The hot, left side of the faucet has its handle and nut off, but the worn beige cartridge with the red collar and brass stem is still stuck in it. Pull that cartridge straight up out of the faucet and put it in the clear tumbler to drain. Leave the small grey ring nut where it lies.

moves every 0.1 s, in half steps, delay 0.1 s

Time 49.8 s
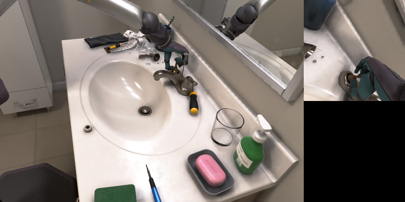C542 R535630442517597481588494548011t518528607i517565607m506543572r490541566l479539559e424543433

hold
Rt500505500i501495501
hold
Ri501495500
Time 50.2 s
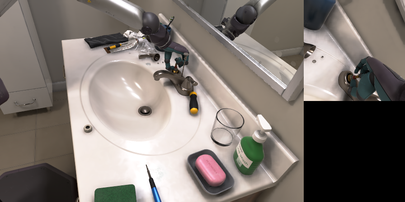C542 R535630442517597481588494548008t518530607i518563608m506543572r490541566l479539559e424544433

Rt499499499i500494499
Ri500495500
Ri501495500
Ri500499500
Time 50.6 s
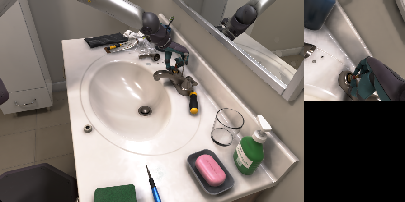C542 R535630442517597481588494548006t517529606i518557608m506543572r490541566l479539559e424544433

Rt502510496i502491494m500500501r500500499l500500499
Rt503519491i504483488m500500498r500500497l501500497
Rt503526486i505478482m500500497
Rt503524485i505477481m500500497r500500497l501501497
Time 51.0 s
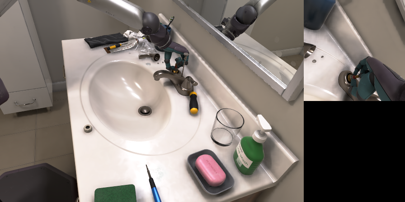C542 R535630442516597481588495548005t517531607i518558609m506545572r490541564l479539557e424544433

Rm500500497r500500497l501501497
Ri506476480m500500497
Rm500500497r500500497l500500498
R497512500
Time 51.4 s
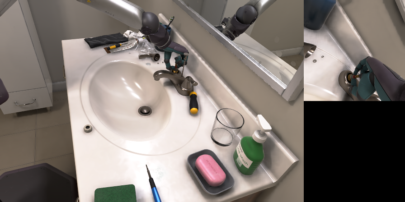C542 R535630442517597481588495548004t517532607i518558609m506544567r490541560l479540554e424544433

Rm500500497r500501497l500500498
hold
hold
R499506501m500501498r499501499l500501499
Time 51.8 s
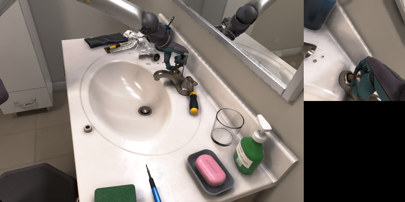C542 R535630442517597481588494548004t517532607i518559609m506544564r490541557l479540552e424543433

R497500503
R497496503
R498492504r500501499l500501499
R511492509497500506500
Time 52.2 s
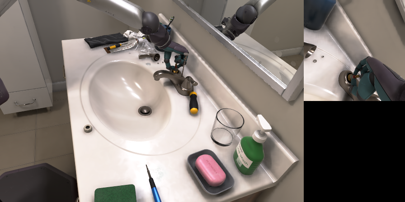C542 R535630442516597480588495547004t517533607i518558610m506545562r490542557l478541551e424543433

R515492510497500508500
R500490503503500497500
R483486494507500485500e483452488
R496490501503500492500t504524482e489486503
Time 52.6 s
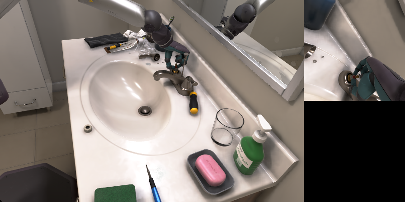C542 R535630442514597480588497548004t517532608i518558610m506545562r490543556l478542551e425545434

R512492510497500506500e504532510
R500490503499500501500
R485486495504500490500
R497488503503500494500
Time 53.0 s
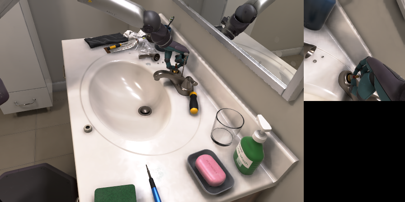C542 R535630442515597480588496548004t517533608i518558610m506545562r490543556l478542551e424545434

R512492510496500507500
R500488503499500501500
R485486495504502490500
R497488503503502494500
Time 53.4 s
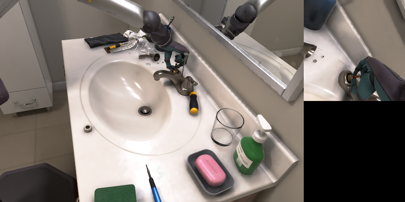C542 R535630442516597481588495548004t517533608i518558611m506545562r490543556l478542551e424543433

R512492510496502507500
R501488504500500503500
R485486495504500490500
R497488503503500494500
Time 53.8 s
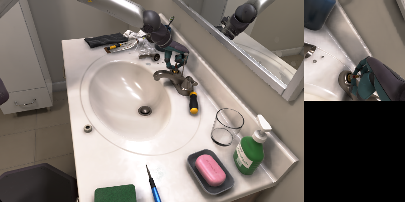C542 R535630442515597480588496548004t517533608i518558611m506545562r490543556l478542551e424545434

R512490510496500507500
R500488503499500501500t504522483i507475477
R485486495504500490500e487472495
R497488503503500494500
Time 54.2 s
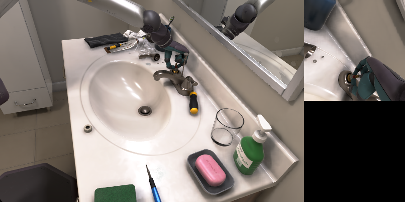C542 R535630442515597480588496548004t517533608i518558611m506545562r490543556l478542551e424544434

R512490510496502507500
R500488503500502503500
R485484495504502490500
R496490501504500496500t503524481i505480482
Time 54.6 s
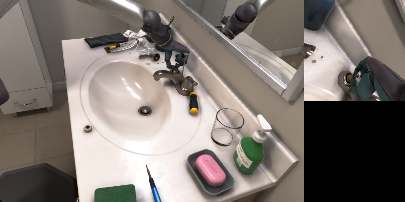C542 R535629442515597480588496548003t518532609i519555608m506545562r490543556l478542551e424545434

R512492510496500507500
R498490504497500503500
R482486495504500490500
R483488497506500489500
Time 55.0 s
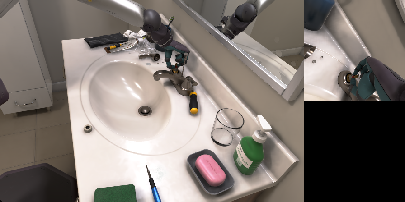C542 R535629442516597480588495547002t518533609i519556609m506545562r490543556l478542551e423543434

R493490501501500499500
R498492504t502519485i505478481
hold
R498492504499500501500
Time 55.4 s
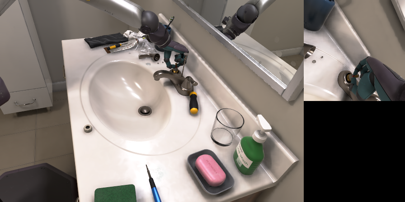C542 R535629441517597481588494547000t518535607i519556609m506545562r490543556l478542551e423542433

hold
hold
hold
R497496503t502517490i504483487
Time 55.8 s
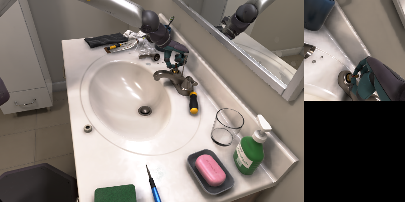C542 R535629441516597480588495547000t518535607i519556609m506545562r490543556l478542551e423543434

R497502503t500506497i501493496
R497510503t500499500i500501500
R496516501t500497500i500503500
Rt501495500i500506500
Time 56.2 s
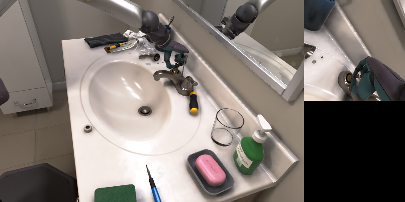C542 R535629442517597480588494547001t517534607i519556608m506545562r490543556l478542551e423543434

Rt501491501i499512500m500499505r500500503l500499503
R497510497t500491502i498511500m500498507r500499504
Rt500492501i499504499m500499508r500498507l501498506
Rt500501500i500499500m500498506l501499503
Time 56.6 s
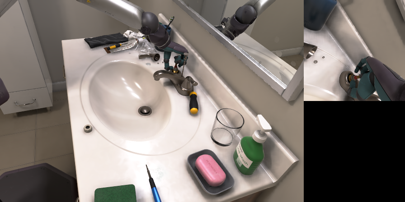C542 R535630442517597480588494547015t518525607i517568608m506543566r490542559l478541553e423544434

Rt500504499m500500509r500501503
Ri501496500r500499503l500500504
Rt500504500i501495500m500502506r500499503
Rt500503500i501495500
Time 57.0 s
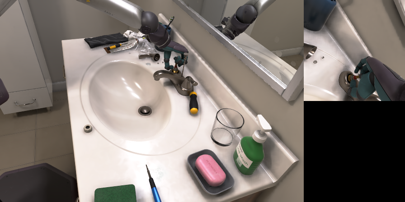C542 R535630442517597481588494547010t518528606i518564608m507542570r490541565l478539558e423544434

Rt500503500i500495500
Rt500503500i500495500
Rt500503500i500495500
Rt500498500i501495500
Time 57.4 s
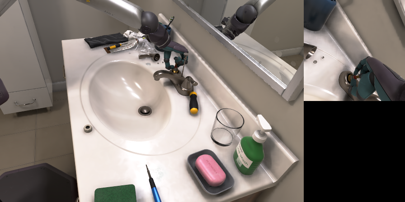C542 R535630442517597481588494547004t518531607i518558608m507543570r490540566l478539560e423544434

Rt500503498i501496498m499500503r500500499l501500499
Rm499500502r500500498l501500498
Rt500505498i500498498m500500501
Ri500498498r500500498l500500498
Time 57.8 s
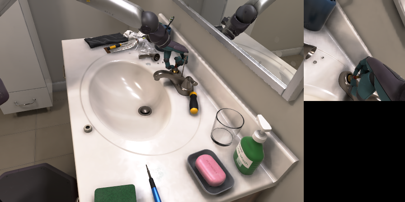C542 R535630442517597481588494547003t518531607i519556608m506544571r490540565l479539559e423544434

Rt500504497i500496498
Rt500504497m500499500r500501498
Rt500505497i501495497l500500499
Ri501494497
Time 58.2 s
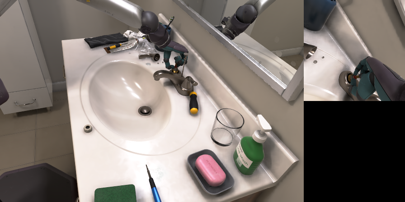C542 R535630442517597480588494547003t518532607i519557607m506543570r490541563l479540557e423544434

Rt500506496r500500499
Ri501493496m500501500l500500499
Rt500507496i501492496
hold
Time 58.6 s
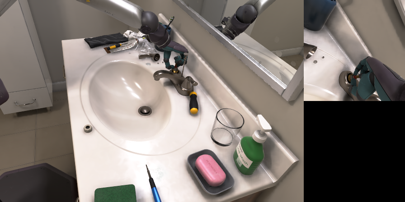C542 R535630442517597480588494547003t518532607i519557607m506544569r490541562l478540556e423544434

Rt501508495i502491495m500500499r500501499
R500508497
R500502497t501510494i502490494l501501499
R500498497
